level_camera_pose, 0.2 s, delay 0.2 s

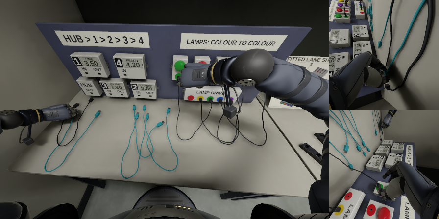R 92 258 367, 6 67 74, -100 0 7, 18, tips 15 24 124, 15 70 125, 7 44 74, -10 40 66, -21 39 59. L -519 481 403, -13 67 73, -98 0 -18, 4, tips 15 -32 124, 16 -58 126, 7 -45 63, -10 -42 56, -22 -42 51. Base. Head 0 48. Camera 1322, 0 74 67, 100 0 0
R523565342506567574400500507018t500500500i500500500m500500500r500500500l500500500 L370620351487567573402500482004t500500500i500500500m500500500r500500500l500500500 B500500500 E500500

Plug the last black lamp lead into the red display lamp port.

R523565342506567574400500507019 L370622351487567573402500482008t500503500i500497500l500501501
